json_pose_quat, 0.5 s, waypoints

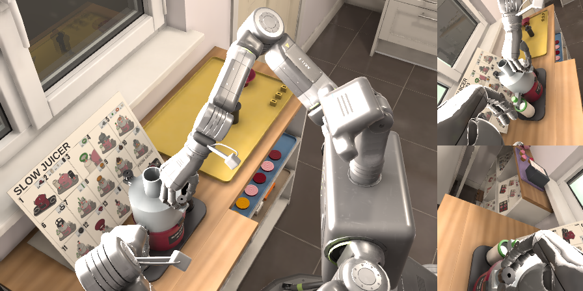R 434 8 1023, 0 0 -100, 74 68 0, 18, tips 15 30 124, 24 63 126, 6 63 125, -10 43 56, -22 42 51. L 460 261 1153, 0 -1 -100, -20 98 -1, 32, tips 15 -23 124, 24 -70 125, 6 -70 125, -10 -40 66, -22 -39 59. Base. Camera 261 667 1957, 8 -67 -74, -99 -13 0
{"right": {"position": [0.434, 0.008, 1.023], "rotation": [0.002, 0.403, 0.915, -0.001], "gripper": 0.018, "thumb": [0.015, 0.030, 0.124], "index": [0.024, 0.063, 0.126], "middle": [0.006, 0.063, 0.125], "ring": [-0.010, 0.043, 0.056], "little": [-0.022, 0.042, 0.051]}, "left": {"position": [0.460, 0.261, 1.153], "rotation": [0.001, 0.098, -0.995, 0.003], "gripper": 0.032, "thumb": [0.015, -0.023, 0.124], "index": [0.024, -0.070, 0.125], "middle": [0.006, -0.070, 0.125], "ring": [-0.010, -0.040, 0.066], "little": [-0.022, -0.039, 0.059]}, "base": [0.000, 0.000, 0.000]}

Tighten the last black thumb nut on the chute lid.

{"right": {"position": [0.434, 0.009, 1.023], "rotation": [0.001, 0.809, 0.588, -0.002], "gripper": 0.003, "thumb": [0.017, 0.050, 0.117], "index": [0.022, 0.052, 0.122], "middle": [0.006, 0.053, 0.121], "little": [-0.021, 0.042, 0.051]}, "left": {"position": [0.460, 0.262, 1.153], "rotation": [0.001, 0.098, -0.995, 0.002], "little": [-0.021, -0.039, 0.059]}}
